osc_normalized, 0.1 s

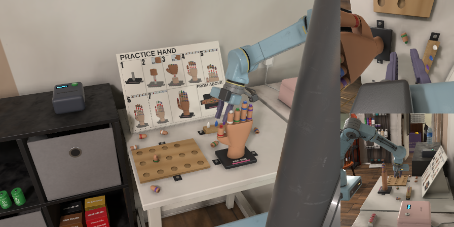R 500 -25 111, -19 35 -92, 94 32 -8, 24. Base. Camera -216 359 608, 83 -23 -51, -28 -96 -3

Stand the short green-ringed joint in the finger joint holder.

[0.007, 0.000, -0.101, 0.020, -0.015, 0.053, 0.33, 0.000, 0.000, 0.000]
